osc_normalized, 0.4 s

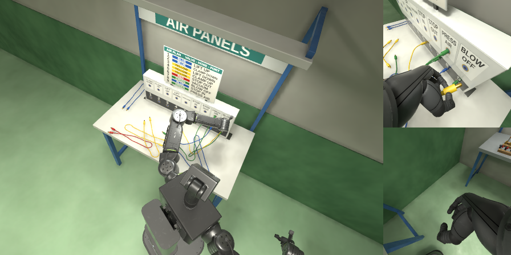R 389 -375 1052, 10 61 -78, 64 -64 -42, 14, tips 14 21 90, 14 58 92, 5 37 62, -8 34 56, -18 33 50. L 617 315 1032, 59 -27 -76, 14 -90 42, 3, tips 14 -28 90, 15 -48 91, 5 -38 53, -8 -36 47, -18 -35 43. Base. Camera -175 -158 2212, 41 42 -81, 80 -59 10

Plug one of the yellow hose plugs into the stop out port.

[0.000, 0.002, 0.001, 0.000, 0.000, 0.000, 0.65, 0.000, 0.000, 0.000, 0.000, 0.000, 0.000, 0.000, 0.000, 0.000, 0.000, 0.000, 0.000, 0.000, 0.000, 0.000, -0.286, 0.441, 0.083, -0.247, -0.043, 0.185, 1.00, 0.000, 0.000, 0.000, 0.000, 0.000, 0.000, 0.000, 0.000, 0.000, 0.000, 0.000, 0.000, 0.000, 0.000, 0.000, 0.000, 0.000, 0.000]
